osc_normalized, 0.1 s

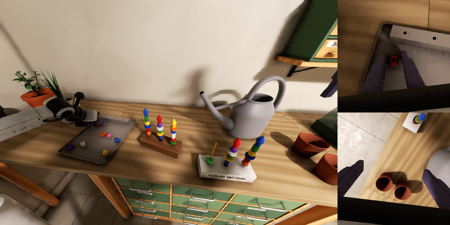R 392 -387 327, 0 0 -100, 94 34 0, 128. L 607 465 25, 60 15 -79, 24 -97 0, 32. Base. Head 6 35. Camera 158 9 448, 81 9 -57, 10 -99 0

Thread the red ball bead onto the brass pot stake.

[0.000, 0.000, 0.000, 0.000, 0.000, 0.000, -1.00, 0.005, -0.003, 0.003, 0.000, 0.000, 0.000, 0.49, 0.000, 0.000, 0.000, 0.000, 0.000]
